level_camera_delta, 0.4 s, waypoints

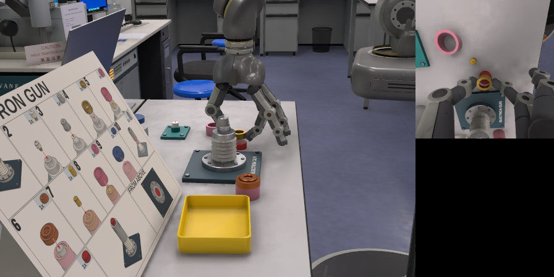R 61 386 1098, 0 100 0, 97 0 -26, 28, tips 0 -28 176, 30 100 173, 0 24 178, -30 100 174. Camera 427, -1 34 94, 100 2 0

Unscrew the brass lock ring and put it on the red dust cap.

R501509499500500500485t500504498i500500500m500493498r500500500
